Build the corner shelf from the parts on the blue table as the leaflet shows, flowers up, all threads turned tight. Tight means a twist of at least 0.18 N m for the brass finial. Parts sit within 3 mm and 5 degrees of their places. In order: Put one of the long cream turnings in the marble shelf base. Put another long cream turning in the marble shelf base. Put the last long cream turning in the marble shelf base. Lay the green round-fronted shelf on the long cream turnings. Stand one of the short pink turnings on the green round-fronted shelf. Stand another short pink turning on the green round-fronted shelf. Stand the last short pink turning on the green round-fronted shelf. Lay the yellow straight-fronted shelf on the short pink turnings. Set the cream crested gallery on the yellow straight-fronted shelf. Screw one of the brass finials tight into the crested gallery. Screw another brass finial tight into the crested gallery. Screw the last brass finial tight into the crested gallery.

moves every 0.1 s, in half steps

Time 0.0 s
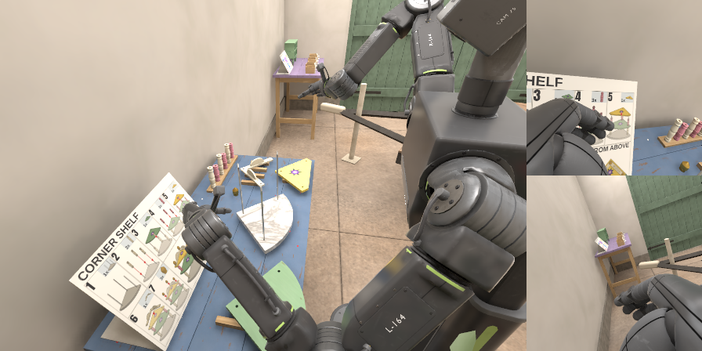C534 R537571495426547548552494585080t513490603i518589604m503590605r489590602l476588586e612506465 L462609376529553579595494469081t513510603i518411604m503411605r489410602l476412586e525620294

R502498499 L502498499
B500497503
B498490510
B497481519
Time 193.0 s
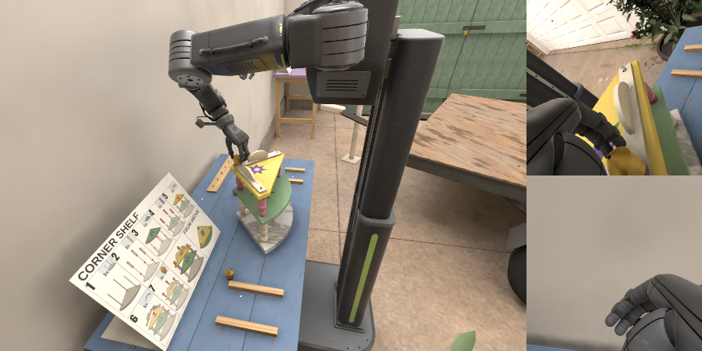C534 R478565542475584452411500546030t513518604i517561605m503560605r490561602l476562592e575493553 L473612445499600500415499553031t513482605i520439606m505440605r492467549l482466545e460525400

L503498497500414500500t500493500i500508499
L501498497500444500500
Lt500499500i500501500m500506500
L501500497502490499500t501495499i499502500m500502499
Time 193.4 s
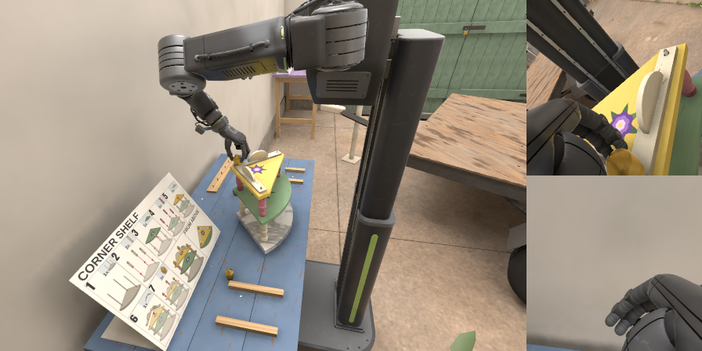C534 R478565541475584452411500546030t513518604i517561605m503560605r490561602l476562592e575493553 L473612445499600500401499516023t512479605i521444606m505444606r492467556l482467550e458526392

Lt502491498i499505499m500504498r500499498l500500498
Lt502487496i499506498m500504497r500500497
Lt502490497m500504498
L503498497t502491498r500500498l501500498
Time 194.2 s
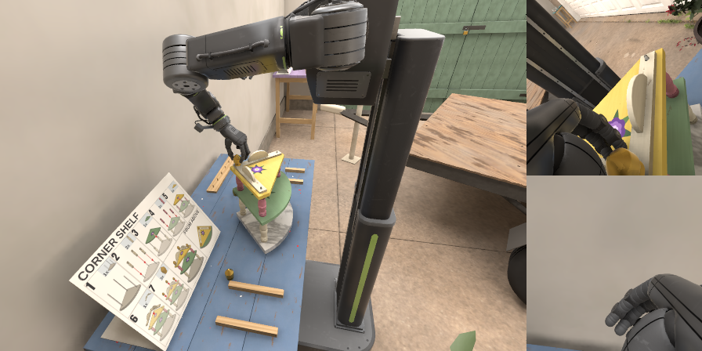C534 R478565541475584452411500546030t513518604i517561605m503560605r490561602l476562592e575493553 L473612445500600501411499545021t512479605i520444605m505446605r492466551l483467547e459526397

L502498499498636501500e532458603
L501498497499640503500t501489497i499506498r500500498l500500498e535448600
L501498497498620501500t500488497i499508498m500504499r500499498
L501498497498582501500m500505498l500499499
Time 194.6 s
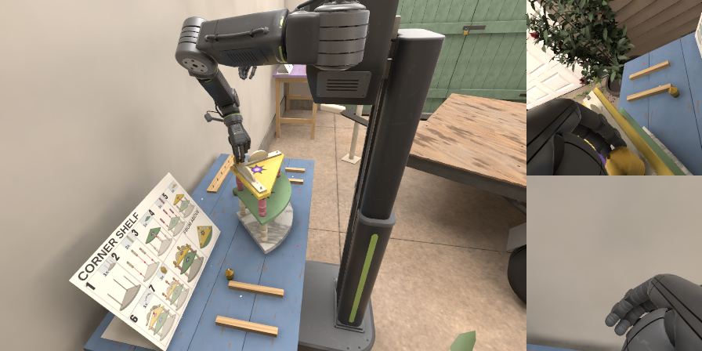C534 R478565542475584452411500546030t513518604i517561605m503560605r490561602l476562592e575493553 L473612445500600501468499595021t514477604i520443605m505445605r492466549l483467544e464519413

L499498498498530501500t500494499i500504499m500503499
L499498498501482502500t500501500i500501500m500501500r500501501l500500501e499500498
L499498498501444502500i500499500m500499500r500501501
L499498498501414502500t500502500i500498500m500498500
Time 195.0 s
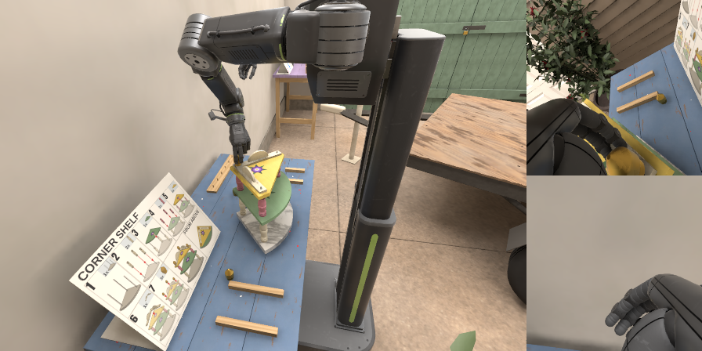C534 R478565541475584452411500546030t513518604i517561605m503560605r490561602l476562592e575493553 L473612445499600500471500596023t513479605i520442606m505444606r492467549l482467545e465519414

L501500497502396499500t501502500i499498500m500498500e474542431
L501500497502388499500t501503500i499497500m500498500
L502500495501386497500t500503500i500497500m500497500
L502498495499386498500i500498500r500500502l500500501
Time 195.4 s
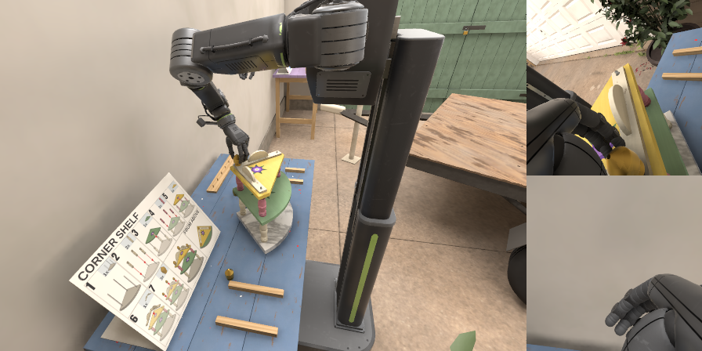C534 R478565542475584452411500546030t513518604i517561605m503560605r490561602l476562592e575493553 L473612445499600500420499560029t513481605i520439606m505441606r492467550l482467545e460525402

L500498496499400498500t499494500i500507500m501506500r499500506l500500505e484510427
L501498497502428499500t499494500i500506500m501506500
L501498497502458499500i500507500m500506500
Lt500500499i500505499m500501499
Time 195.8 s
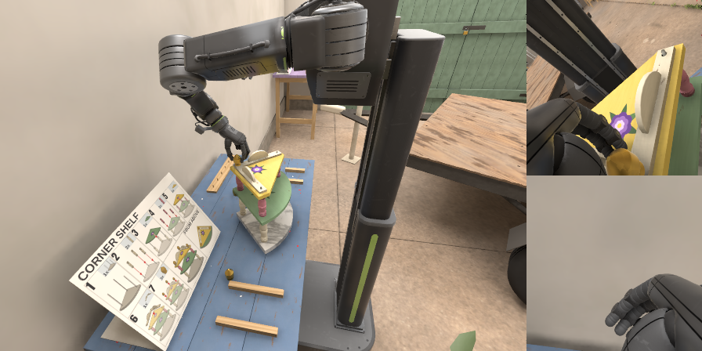C534 R478565541475584452411500546030t513518604i517561605m503560605r490561602l476562592e575493553 L473612445499600500402499517023t512480605i520444606m505444606r491467555l482467550e458526392

Lt501494499i500504499m500504499
Lt502489497i499505498m500505497r500499498l500500498
Lm500505498r500500497l501500498
hold
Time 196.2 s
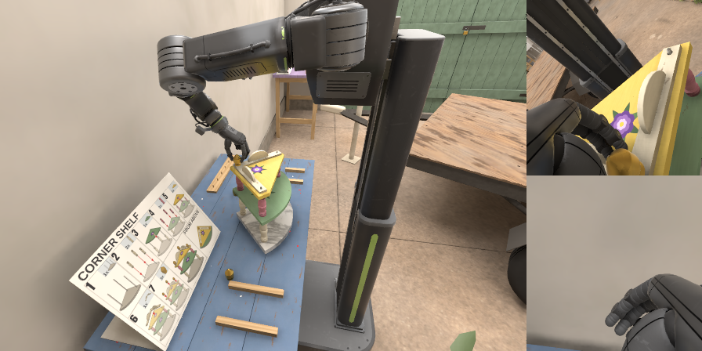C534 R478565541475584452411500546030t513518604i517561605m503560605r490561602l476562592e575493553 L473612445500600500401500514021t512479604i520445605m505445605r491466554l482467549e458526391

Lt502490498r500500498l501500498
Lr500500498
Lr500500498l500500498
L503498497
Lr500500498l500500498
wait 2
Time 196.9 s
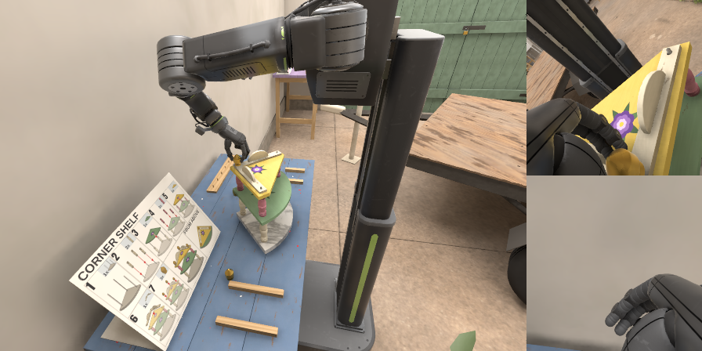C534 R478565541475584452411500546030t513518604i517561605m503560605r490561602l476562592e575493553 L473612445500600500401500515021t512479604i520445605m505445605r492467550l482467545e458526391

L503498497500546500500r500499498l500499499
L503498497500592500500e516496571
L503498497500626500500e523486596
L504496499499636503500t502488497i499505499r500499499l500499499e529466607
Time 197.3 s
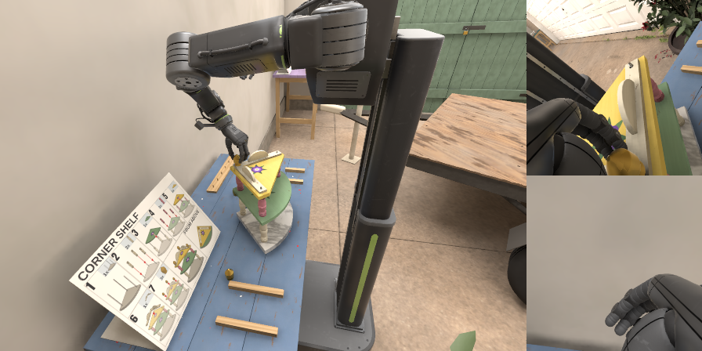C534 R478566542475584452411500546030t513518604i517561605m503560605r490561602l476562592e575493553 L473612445500600501421499561021t513479605i520445605m505446605r492466548l482466544e460525399

L503496497499640503500t501487497i499506499m500505499e533452601
L501496497499634503500t500486496i499507498m500505498r500499499l500499499e534456592
L500496496498602501500t499487497r500499499
L500498496498558501500t499490498i499506499m500504499
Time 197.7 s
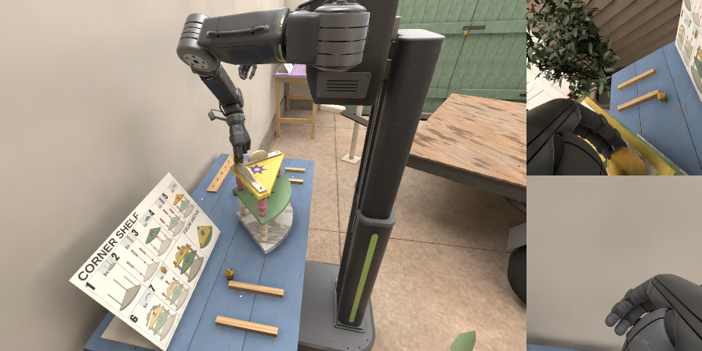C534 R478565542475584452411500546030t513518604i517561605m503560605r490561602l476562592e575493553 L473612445500600501479499598021t514478604i520444606m505446605r492465547l481465543e464518414

L499498498498506501500t500497500i500502500m500501500
L499498498498464501500t500501500i500499500m500499500r500501501
L501498497500428500500t500501500i500499500m500499500
L501498497502404499500t500502500i500498500m500498500
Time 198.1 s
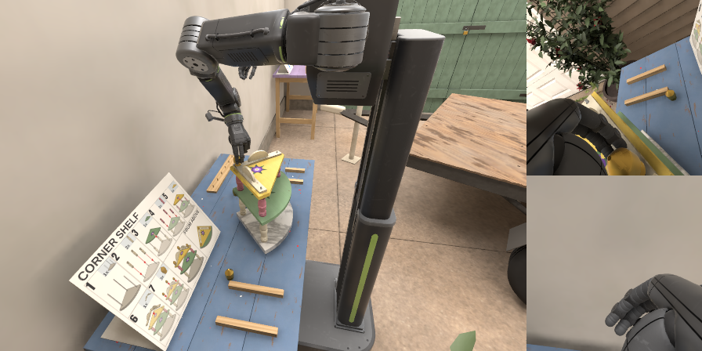C534 R478565542475584452411500546030t513518604i517561605m503560605r490561602l476562592e575493553 L473612445500600500458500591024t514480605i520442606m505444606r492465548l481465543e464520412

L501498497502392499500t501503500i500497500m500498500e475542426
L501498497500388500500t501504500i500496500m500496500
L500500496500386500500t500502500m500495500r500500501l500500501
L500500496502390499500t498495499i500506499m500505499r500501508l501502507e481514420
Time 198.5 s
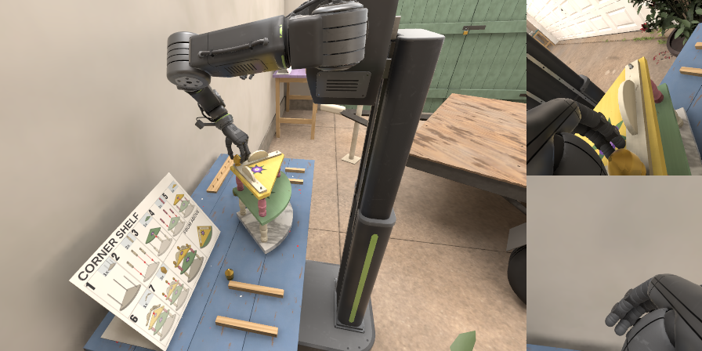C534 R478565541475584452411500546030t513518604i517561605m503560605r490561602l476562592e575493553 L473612445499600500411499546031t514483605i520438606m505440606r492466548l481465544e460525400

L501500497502414499500t498493499
L501498497502444499500t499494500i500507500
Lt500501500i500505500m500501500
L503498497500488500500t501496499i499501499m500502499
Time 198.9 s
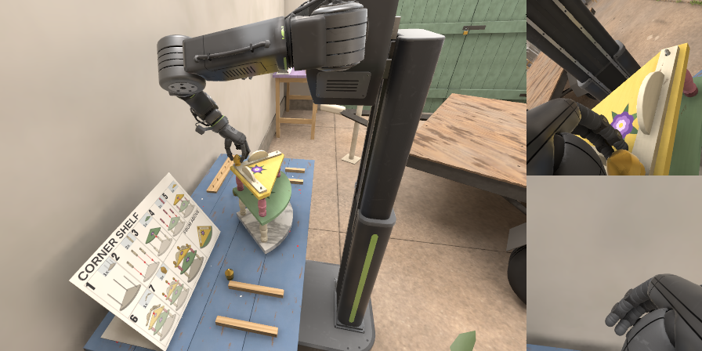C534 R478565541475584452411500546030t513518604i517561605m503560605r490561602l476562592e575493553 L473612445499600500401499515023t512481605i521445606m506444606r492466556l482467550e458526391

Lt502491498i499503499m500504499r500500498l500500499
Lt502488497m499505498l500500498
Lt502491498i499503499m500504499r500500497
Lt502490498i499504499l501500498
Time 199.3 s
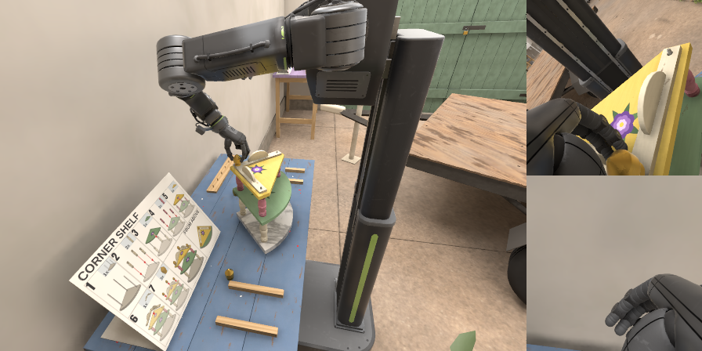C534 R478566541475584452411500546030t513518604i517561605m503560605r490561602l476562592e575493553 L473612445499600500401499514022t512479604i520445605m505445605r492467553l482467548e458526391

L503498497502526499500m500504498r500500498l501500498
L503500497500570500500r500500498e511500553
L504500499500608500500m500505498r500500498l500500498
L502498499498630501500t501488498i500505499r500500498l500500498e526478599
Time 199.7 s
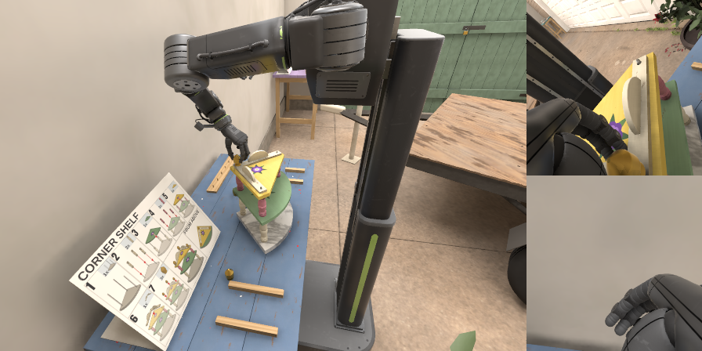C534 R478565541475584452411500546030t513518604i517561605m503560605r490561602l476562592e575493553 L473612445500600501415499553021t514480604i520445605m505446605r492467551l483467546e459526397

L502498499498638501500t500487497m500505499r500500498e532460610
L501498497498640501500i499506498r500500498l500500498e536448602
L501498497498620501500
L501498497498582501500t498489497r500499498l500499499
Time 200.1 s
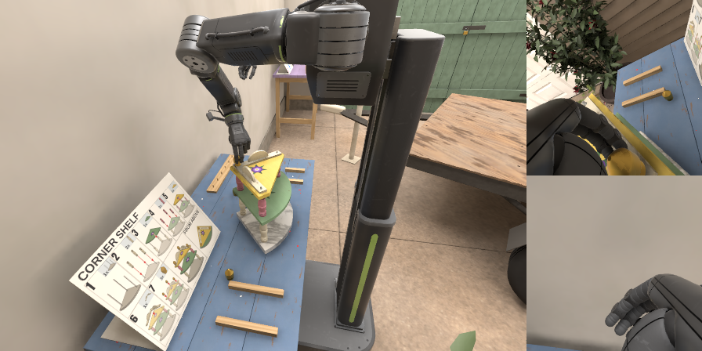C534 R478565542475584452411500546030t513518604i517561605m503560605r490561602l476562592e575493553 L473612445500600500474499597021t514478604i520444605m505445606r492467549l482467544e464519413

L501498497498532501500t499494499i500504499m500503499r500499500
L501498497500484500500t500501500i501500500m500501500r500500501l500500501e499502498
L502498499500444500500i500499500m500499500
L502500499501414502500t500502500i500498500m500498500
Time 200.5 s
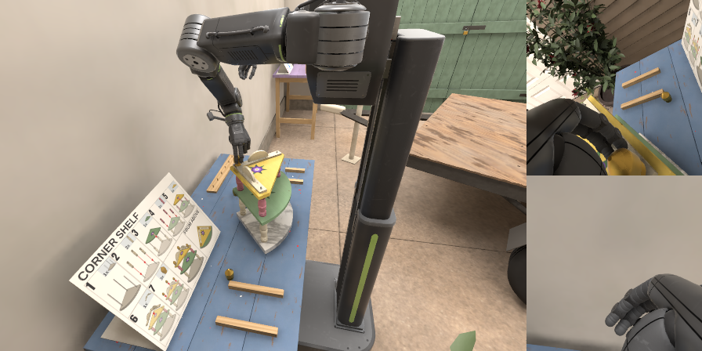C534 R478565541475584452411500546030t513518604i517561605m503560605r490561602l476562592e575493553 L473612445500600500464500593024t514480605i521443606m505444606r492467549l482466544e464519413

L502500499500398500500t500502500i499498500m500498500e476544436
L500500496502390499500t500503500i500498500m500497500
L500500494502386499500i500497500m500497500
L500498494502386499500i500497500m500496500r500500502l500500501
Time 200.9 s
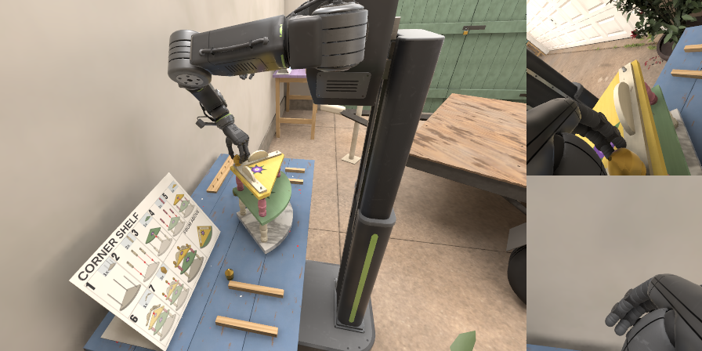C534 R478565542475584452411500546030t513518604i517561605m503560605r490561602l476562592e575493553 L473612445499600500415499553030t514482605i521440606m505441606r492467550l482466545e460525402

L500498496500402500500t499494500i499506500m500506499r499500506l500501506e484510429
L501498497502430499500t499494500i499506500m500506499l500501505
L502500499502460499500i500506500
Lt500500499i500506500m500501500
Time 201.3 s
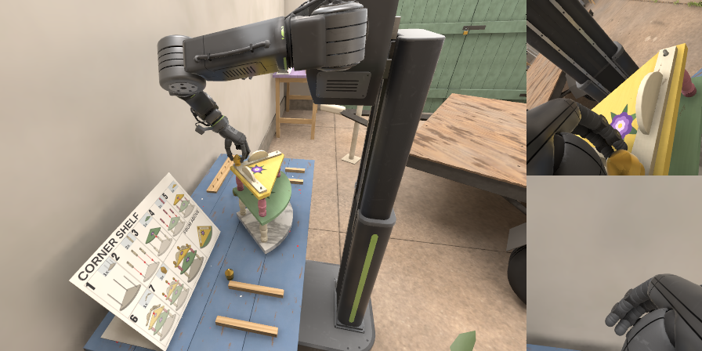C534 R478565541475584452411500546030t513518604i517561605m503560605r490561602l476562592e575493553 L473612445499600500401499516023t512480605i520444606m506445605r491467555l482467550e458526391

Lt501495499i500503499m500502499
L503498497500498500500t501490498i499505499m500504499r500499498l500499499
Lt502486497i499505498m500505498r500500497l501500498
Lt501490498i499504499m500504499
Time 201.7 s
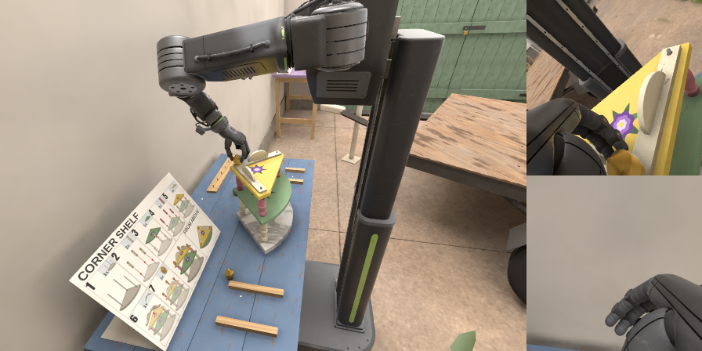C534 R478565541475584452411500546030t513518604i517561605m503560605r490561602l476562592e575493553 L473612445499600500401499514021t512479604i521445606m506445605r491466553l482467548e458526391

L501498497500508500500r500500498l501500498
L503500497500546500500t502490498r500500498l501500498e507500542
L503500497500590500500i499505498r500500498
L504498499500622500500r500500498l500500498e522490594
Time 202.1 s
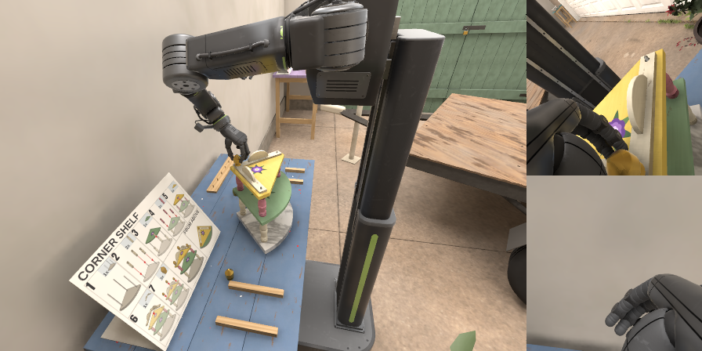C534 R478565541475584452411500546030t513518604i517561605m503560605r490561602l476562592e575493553 L473612445499600501411499545021t513479605i520445605m506446605r492467551l483467546e459526396

L502498499498636501500t501488497i499506498r500500498l500500498e529468602
L502498499498640501500t500487496m499504498r500500498e534454605
L501498497498634501500t499487497i499507498r500499498l500499498e534456592
Re496502501 L501498497498600501500m500505498
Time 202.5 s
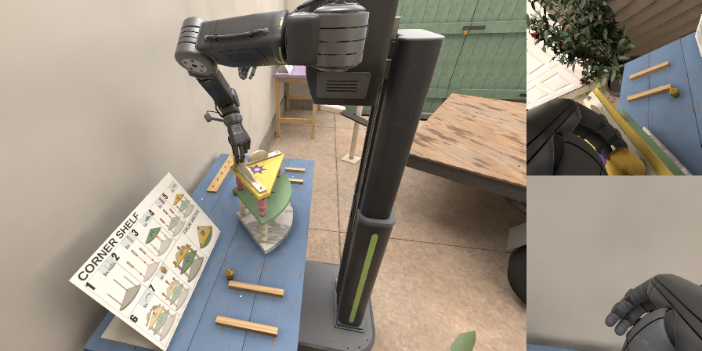C534 R478566542475584452411500546030t513518604i517561605m503560605r490561602l476562592e575493553 L473612445500600501468499595020t515478604i521444605m505446605r492466549l482467544e463520412

L501498497498558501500t499491498i499506499m500504499
L501498497498506501500t500497500i499502500m500501500r500501500l500501501
L501498497500464500500t500501500i500499500m500499500r500501501l500501501
L501498497501428502500t500501500m500499500
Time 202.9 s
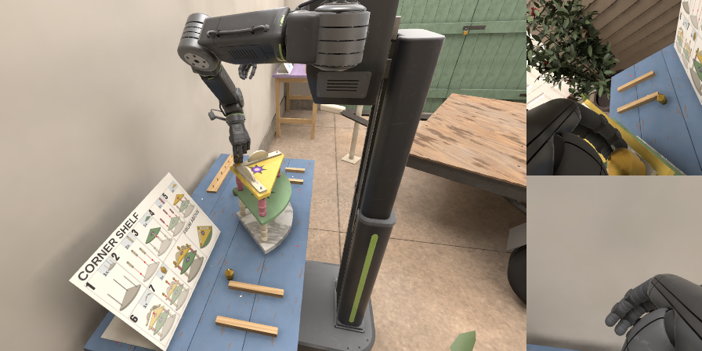C534 R478565542475584452411500546030t513518604i517561605m503560605r490561602l476562592e575492553 L473612445500600500470500596023t514479605i521443606m505444606r492467549l482467544e465518414

L501500497503404501500t500502500i500498500m500498500e477536443
L503500497502392499500t500502500i500498500m500498500e474544424
L500500496502386499500t501504500i500497500m500497500
L500498496499386498500
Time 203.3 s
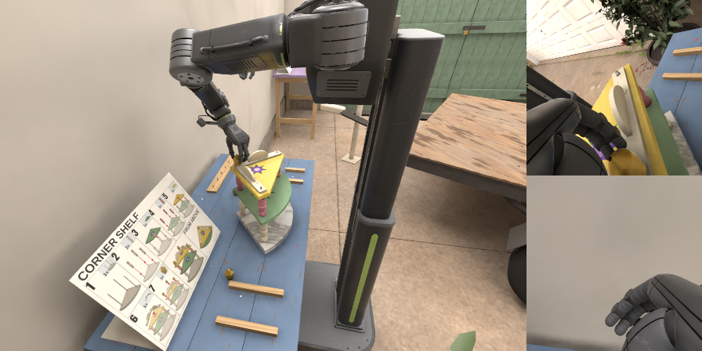C534 R478565542475584452411500546030t513518604i517561605m503560605r490561602l476562592e575492553 L473612445499600500420499560029t514482605i521440606m505441606r492467549l482467544e461524403

L501498497499390498500t498496500i499505500m500504500r500499506l501500506e482514423
L501498497502414499500t498494500i499507500m500506500
L501500497502444499500t498494500i499507500
L503500497502472499500t500499500i500505500m500506500r500500502
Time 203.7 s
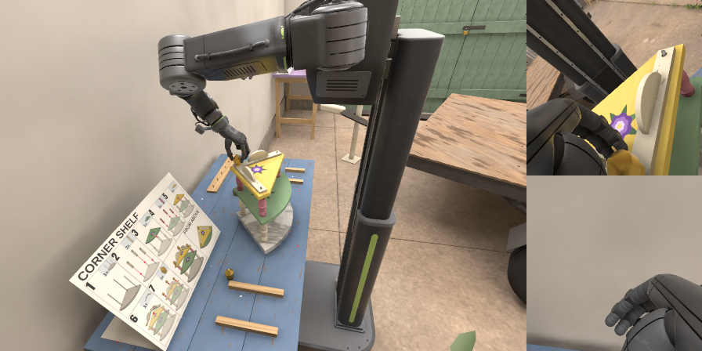C534 R478565541475584452411500546030t513518604i517561605m503560605r490561602l476562592e575492553 L473612445499600500402499517023t512480605i520445606m505445606r492466555l482467550e458526392

Lt501494499i500504499m500502499
Lt502489497i499505498m500504498r500500498l500500498
Lt503484496i499506498m500505497
Li499506498
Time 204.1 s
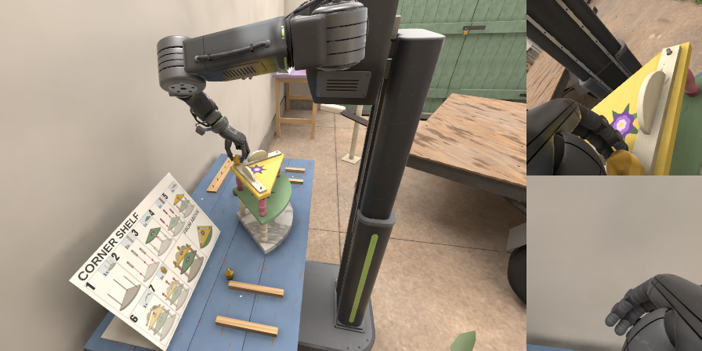C534 R478565541475584452411500546030t513518604i517561605m503560605r490561602l476562592e575492553 L473612445500600500401500515021t512479605i520446606m505446605r492466554l482467549e458526391

L501498497i499507498r500500498l501500498
L503498497500524500500t503487497r500500498
L503498497500568500500r500500498l501500498e510496556
L502498499500608500500
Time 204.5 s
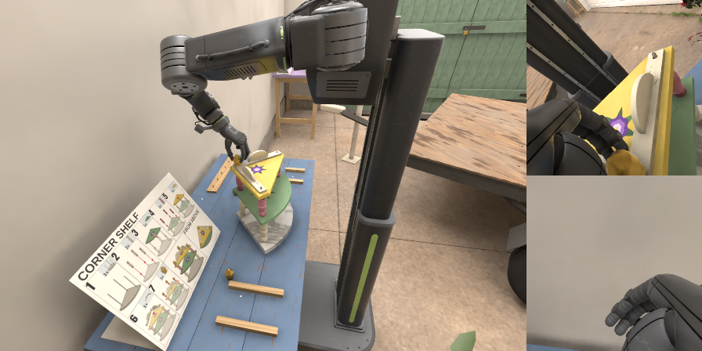C534 R478565541475584452411500546030t513518604i517561605m503560605r490561602l476562592e575492553 L473612445500600501407500536021t513479605i520446606m505446605r492466552l483467547e458526394

L502498499498630501500r500500498l500500498e526476599
L502498499499638503500e532458603
L501498497499640503500e536450602
L501498497498620501500t499487497r500500498l500500498
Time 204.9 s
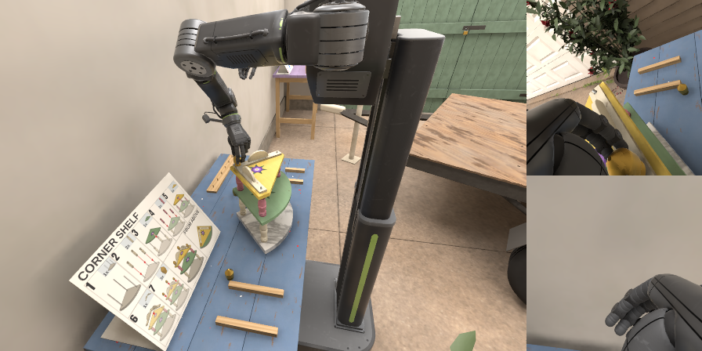C534 R478565541475584452411500546030t513518604i517561605m503560605r490561602l476562592e575492553 L473612445500600501460499592020t515478605i521445606m505446605r492466550l483467545e463521410

L501498497498582501500
L501498497498532501500t499494499i499504499m500503499r500500499l500500499
L501498497500484500500t500501500i500501500m500501500r500500501l500500501
L502498499500444500500i500499500m500499500
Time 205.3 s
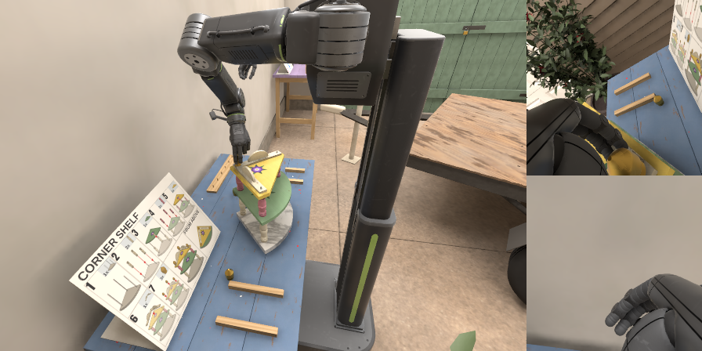C534 R478565541475584452411500546030t513518604i517561605m503560605r490561602l476562592e575493553 L473612444500600500475500597022t514480605i521444606m505445606r492466549l482467544e465519414

L502498499500414500500t500502500i500499500m500499500
L502500499500396500500t501502500i500498500m500498500e478542440
L501500497500388500500t501503500i500498500m500498500
L500500496502386499500t500504499i499494499m500495499r500500502l500500501
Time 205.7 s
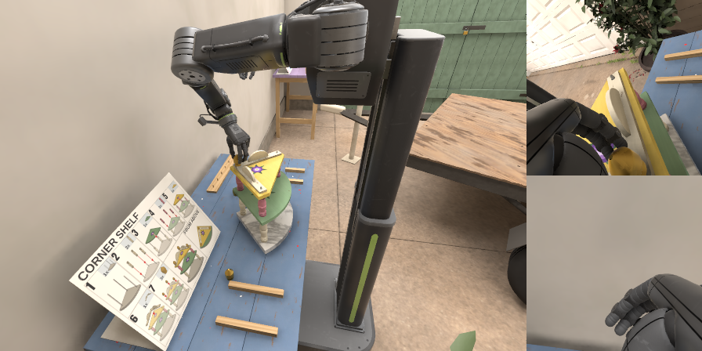C534 R478565542475584452411500546030t513518604i517561605m503560605r490561602l476562592e575493553 L473612445499600500425500566027t515482605i521441606m505443606r492466550l482467545e461524405

L500500494502386499500t498501499i499496499r500500503l500500503
L500498496502402499500t498494500i499508500m500506500r500500505l500500505e484510427
L500498496502430499500t498495500i500506500m500505500
L501498497500460500500t499495500i500506500m500505500
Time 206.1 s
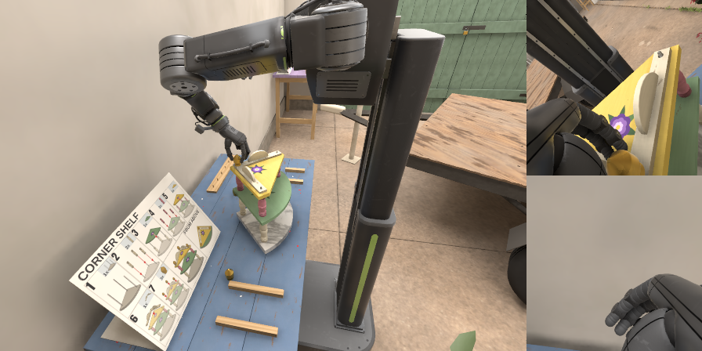C534 R478565541475584452411500546030t513518604i517561605m503560605r490561602l476562592e575492553 L473612445499600500402499520023t512480605i520444606m505445606r492466555l482467550e458526393

Lt500501500i500505500
Lt501495499i499505499m500503499
L502500499502498499500t502490498i499507498m500505498r500500498l500500498
L501500497i499505498
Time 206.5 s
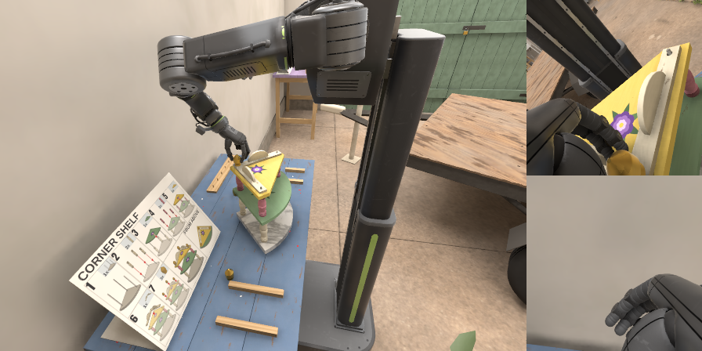C534 R478565541475584452411500546030t513518604i517561605m503560605r490561602l476562592e575492553 L473612445500600500401500515021t512480604i520446606m505446605r492466554l482467549e458526391

Lr500500497l501500498
L501498497500508500500i499505498l501499498
L503498497500546500500r500500498e506498540
L503498497500590500500r500500498l500500498
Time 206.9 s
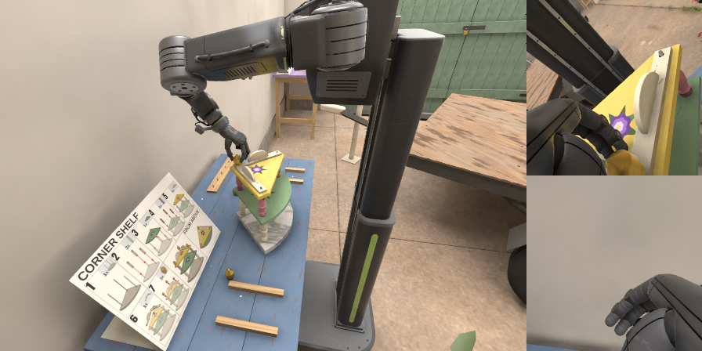C534 R478565541475584452411500546030t513518604i517561605m503560605r490561602l476562592e575492553 L473612445500600500404500529021t513479604i520446605m505446605r492466551l483466547e458526392

L501498497500622500500e521488592
L502498499498636501500t501489498i499506499r500500498l500500498e530468604
L502498499499640503500t500488497i499507498r500500498e534452605
L502498499499636503500t500488497i498508498m500505499l500500498e535454594
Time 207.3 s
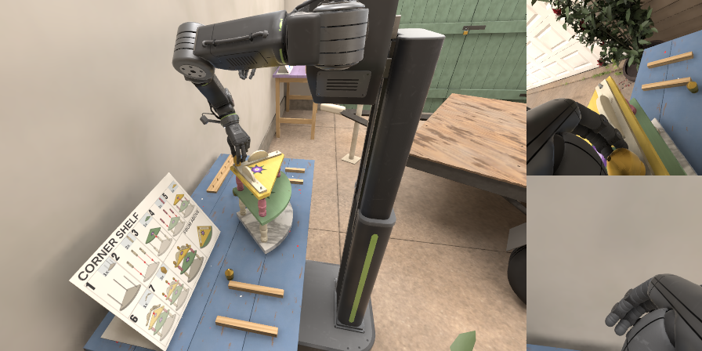C534 R478565541475584452411500546030t513518604i517561605m503560605r490561602l476562592e575492553 L473612445500600501452499588021t514478604i521445606m505446605r492466549l482466545e462522408

L501498497498602501500r499499498l500499498
L501498497498560501500t499492498i499507498m500504498r500499499l500500499
L501498497498508501500t500497499i500503499m500501499r500500501l500500501
L502498499500464500500t500501500i501500500m500499500
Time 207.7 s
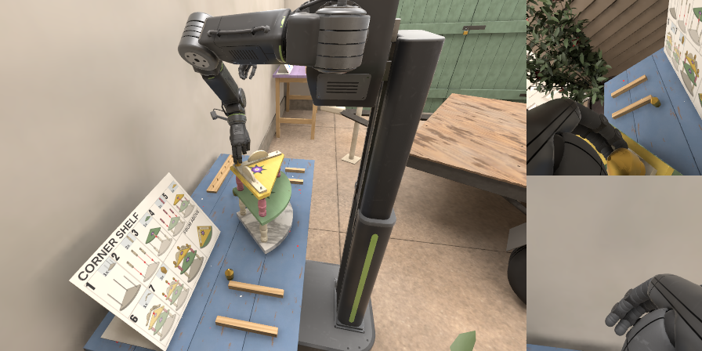C534 R478565541475584452411500546030t513518604i517561605m503560605r490561602l476562592e575493552 L473612445500600500481500598022t514479604i521444606m506445605r492466549l482466544e465518415

L502498499500424500500t500501500i500499500m500499500
L501500497502396499500t500502500i500498500m500498500e477538443
L503500497502380499500t500503500i499498500m500498500e473546421
L500500496500374500500t500504500i500496500m500497500
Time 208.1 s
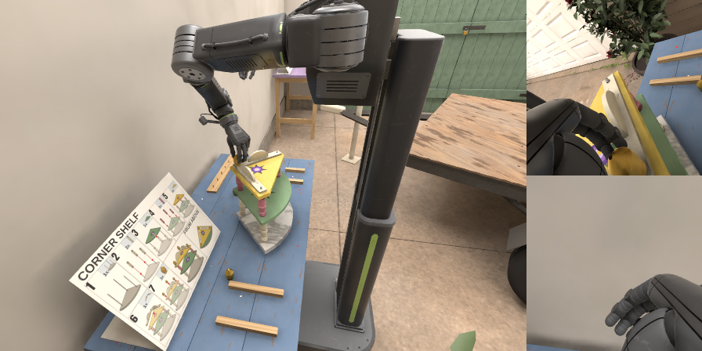C534 R478565542475584452411500546030t513518604i517561605m503560605r490561602l476562592e575493553 L473612445499600500429499570027t514481604i521441606m506442605r492466549l482466545e462523406

L500500496500374500500t500502500m500497500
L500498496502374499500i500497500r500500502l500500501
L502498495502372499500t499500500i499499500m500498500l500500503e486526386
L501498497502372499500i499500499r499499504
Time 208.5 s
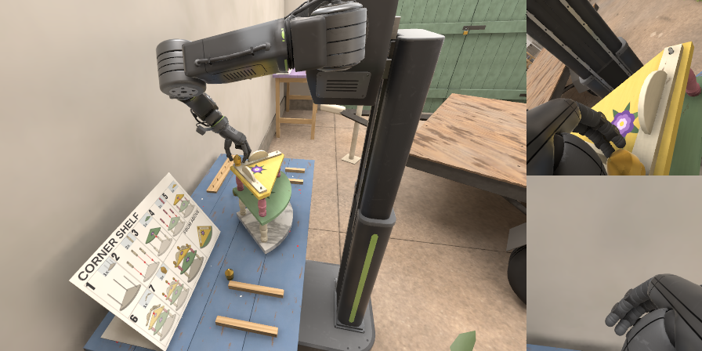C534 R478565541475584452411500546030t513518604i517561605m503560605r490561602l476562592e575493553 L473612445499600500400499504032t514483604i520438606m506439605r492466551l482466546e458528390

L501498497502372499500r500500503l500500503
L501498497504372499500r500500504e499492400
L503498497504372499500r500500502
L503498497504378499500t499497500i500502500m500503500l501501502e498450443
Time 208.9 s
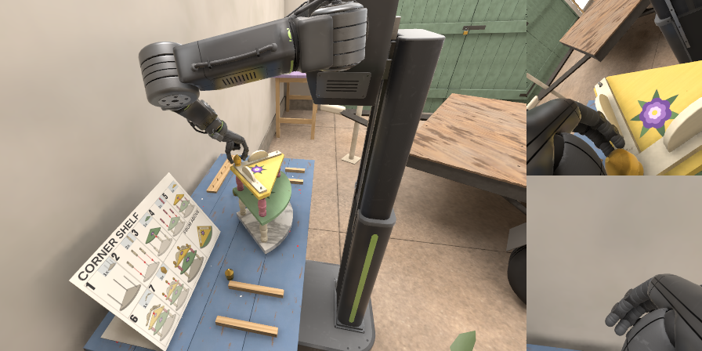C534 R478565541475584452411500546030t513518604i517561605m503560605r490561602l476562592e575493553 L473612445499600499425498434032t513483604i520438605m506439605r492466555l482466549e457527372

L503496497504406499500t499495500i500504500m500506500
L504496499504440499500
Lt500496500i500504500m500506500
L504498499502488499500t501501500i500504500m500501499
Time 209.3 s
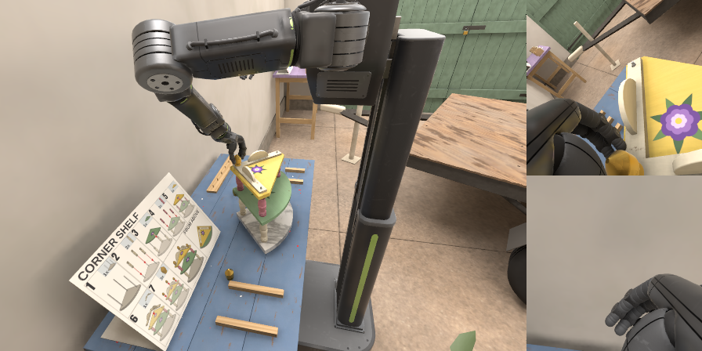C534 R478566541475584452411500546030t513518604i517561605m503560605r490561602l476562592e575493553 L473612445499600500452499412024t512480605i520443605m506444606r492466555l483467550e457519370

hold
Li500504500
Li500504500
Lt500496499i499500500m500501500
L501500497500526500500t501491498i499502499m500503499r500500499l500500498
